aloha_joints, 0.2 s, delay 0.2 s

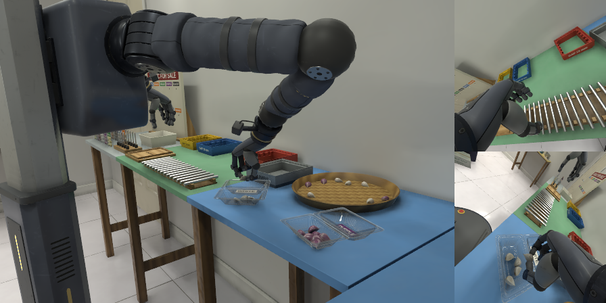R joints 70 76 -104 125 90 -35 -39, 345 -216 56, 0 0 -100, 21 98 0, 5, tips 17 32 107, 18 60 108, 6 44 63, -10 42 56, -22 41 51. L joints 80 69 -88 142 46 -78 78, 420 220 185, 0 0 -100, -100 0 0, 60, tips 15 -10 124, 21 -84 125, 4 -84 125, -12 -85 122, -27 -87 109. Torso joints 697. Camera -387 -807 352, 73 65 -22, 66 -75 -5
[1.392, 1.200, -1.542, 2.472, 0.795, -1.367, 1.355, 0.62, 0.015, -0.010, 0.124, 0.021, -0.084, 0.125, 0.004, -0.084, 0.125, -0.012, -0.085, 0.122, -0.027, -0.087, 0.109, 1.230, 1.328, -1.810, 2.188, 1.577, -0.606, -0.688, 0.05, 0.017, 0.032, 0.107, 0.018, 0.060, 0.108, 0.006, 0.044, 0.063, -0.010, 0.042, 0.056, -0.022, 0.041, 0.051, 0.697]

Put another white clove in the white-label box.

[1.392, 1.199, -1.542, 2.473, 0.795, -1.367, 1.356, 0.62, 0.015, -0.009, 0.124, 0.021, -0.085, 0.125, 0.004, -0.084, 0.125, -0.012, -0.085, 0.122, -0.027, -0.087, 0.109, 1.162, 1.224, -1.829, 2.134, 1.591, -0.601, -0.845, 0.00, 0.017, 0.036, 0.104, 0.018, 0.056, 0.107, 0.006, 0.044, 0.063, -0.011, 0.042, 0.057, -0.022, 0.041, 0.051, 0.697]
